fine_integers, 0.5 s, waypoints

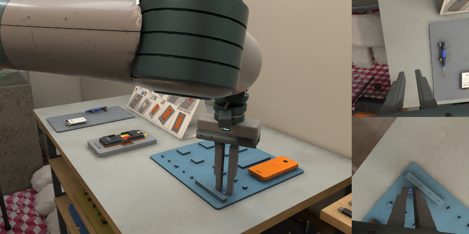R 407 -603 18, 0 0 -100, -9 100 0, 14. L 733 172 158, 0 -1 -100, -41 -91 1, 23. Base. Camera -183 -811 402, 82 47 -33, 50 -87 0
40728,-60330,1794,1479,-31348,-10,1441,73286,17157,15796,30645,-6638,3,2257,0,0,0

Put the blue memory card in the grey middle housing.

40820,-61398,1661,2550,-31273,-43,1472,73300,17130,15785,30646,-6639,-2,2257,4,-1,0
